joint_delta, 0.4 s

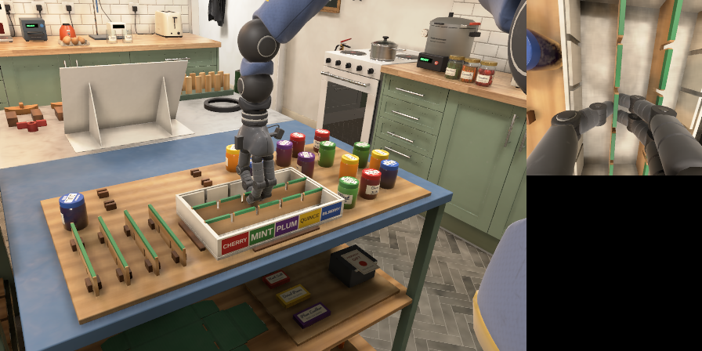R joints -3 117 -39 119 -42 8 -9, 400 -704 58, -2 4 -100, -52 85 4, 0, tips 0 -10 176, 15 12 178, -15 12 178. Torso joints 713. Base. Camera 424 172 525, -5 -90 -43, -100 3 5

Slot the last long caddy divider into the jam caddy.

R507508496506501504502507t500495500i500505501m500505501 B500500500
